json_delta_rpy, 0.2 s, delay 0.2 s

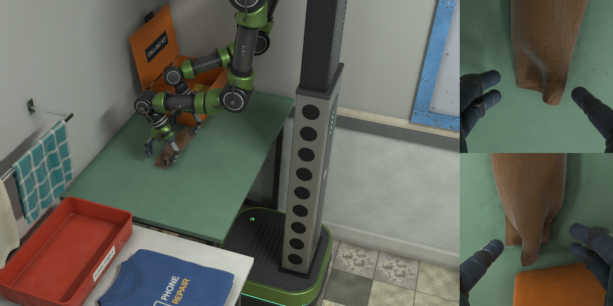R 399 41 43, 12 0 -99, 99 0 12, 70, tips 0 -44 146, 12 43 147, -12 43 147. L 405 249 43, 12 0 -99, -99 0 -12, 75, tips 0 47 146, 12 -46 147, -12 -45 147. Base. Camera -427 1826 1401, 27 -75 -60, -94 -34 1

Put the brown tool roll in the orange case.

{"right": {"position": {"x": -0.3, "y": 0.1, "z": -8.8}, "rotation": {"roll": 0.1, "pitch": 1.8, "yaw": 0.0}, "grip": 0.56}, "left": {"position": {"x": -0.3, "y": 0.1, "z": -7.7}, "rotation": {"roll": 0.2, "pitch": 1.6, "yaw": 0.0}}}
